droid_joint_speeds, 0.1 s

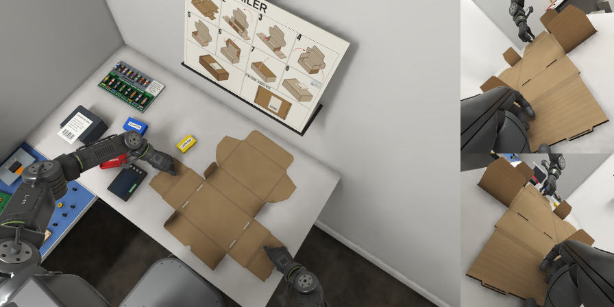R joints 45 48 -88 73 129 -31 -90, 453 -206 1, 3 12 -99, 27 95 12, 26, tips 13 12 91, 13 66 92, 5 36 62, -8 34 55, -17 33 50. L joints 31 47 -56 58 117 -55 -100, 463 295 1, 3 -12 -99, -24 96 -13, 26, tips 13 -12 91, 13 -66 92, 5 -37 62, -9 -34 56, -17 -33 50. Torso joints 832. Base. Camera 325 -120 1112, 29 23 -93, 61 -79 0

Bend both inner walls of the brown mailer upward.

[-0.35, 0.15, 0.56, 0.13, 0.48, -0.24, -0.57, 0.69, 0.000, 0.000, 0.000, 0.000, 0.000, 0.000, 0.000, 0.000, 0.000, 0.000, 0.000, 0.000, 0.000, 0.000, 0.000, -0.22, 0.16, 0.30, 0.27, 0.36, -0.08, -0.20, 0.69, 0.000, 0.000, 0.000, 0.000, 0.000, 0.000, 0.000, 0.000, 0.000, 0.000, 0.000, 0.000, 0.000, 0.000, 0.000, 0.001, 0.000, 0.000, 0.00]
